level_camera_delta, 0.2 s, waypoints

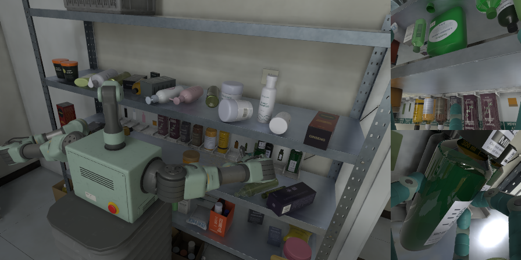R 401 694 1108, 81 0 59, 59 0 -81, 48, tips 0 -47 146, 13 20 141, -14 20 141. L -458 740 1142, 43 85 30, -85 27 46, 142, tips 0 82 147, 71 -41 147, -71 -41 147. Base. Camera 1766, 2 44 90, 100 -5 0

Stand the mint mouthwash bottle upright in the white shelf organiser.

R500504500500501500485t500536488i487480490m514480489 L499500499500500499500 B500500500
